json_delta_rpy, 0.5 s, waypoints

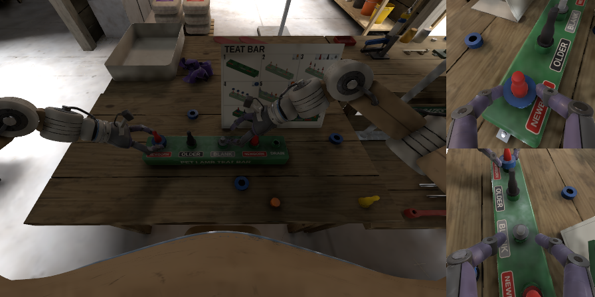R 416 -29 124, 14 68 -72, 98 -19 0, 40, tips 0 -28 145, 0 28 146. L 418 226 82, 33 -61 -72, -88 -47 0, 40, tips 0 28 146, 0 -29 146. Base. Head 0 57. Camera 91 1 543, 54 0 -84, 0 -100 0

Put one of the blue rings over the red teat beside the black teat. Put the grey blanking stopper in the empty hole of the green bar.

{"right": {"position": {"x": 6.9, "y": -66.9, "z": 0.1}, "rotation": {"roll": -0.2, "pitch": 0.1, "yaw": -7.4}, "grip": 0.58, "thumb": {"thumb_x": 0.0, "thumb_y": -17.0, "thumb_z": 0.0}, "index": {"index_x": 0.0, "index_y": 17.0, "index_z": 0.0}}, "left": {"position": {"x": -0.5, "y": 0.2, "z": 0.5}, "rotation": {"roll": -0.1, "pitch": 0.1, "yaw": 1.0}, "grip": 0.38, "thumb": {"thumb_x": 0.0, "thumb_y": 5.2, "thumb_z": 0.2}, "index": {"index_x": 0.0, "index_y": -4.2, "index_z": 0.2}}, "head": {"pan": -0.1, "tilt": -0.1}}
